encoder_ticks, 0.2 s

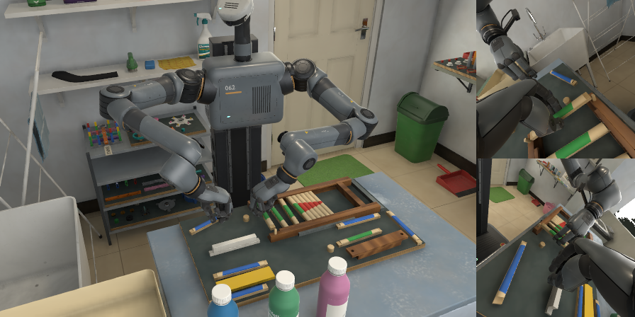R joints 76 76 -76 99 131 -65 -70, 540 -205 984, 1 0 -100, -14 99 0, 4, tips 17 37 124, 24 57 125, 6 57 124, -13 40 66. L joints 56 40 -56 107 84 -64 -14, 498 -51 950, -10 -2 -99, -11 99 -1, 12, tips 16 -33 124, 25 -61 125, 6 -61 124, -14 -43 56. Torso joints 669. Base. Camera 1466 -337 1748, -84 18 -52, 23 97 -2
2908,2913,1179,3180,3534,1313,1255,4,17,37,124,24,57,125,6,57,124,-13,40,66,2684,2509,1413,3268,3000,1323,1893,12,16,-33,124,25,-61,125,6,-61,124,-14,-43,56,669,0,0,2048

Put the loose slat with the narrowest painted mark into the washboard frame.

2908,2913,1179,3180,3535,1313,1255,4,17,37,123,25,57,125,6,57,125,-13,41,66,2678,2505,1407,3260,2995,1328,1888,0,17,-40,121,25,-56,124,6,-57,123,-13,-43,56,669,0,0,2048
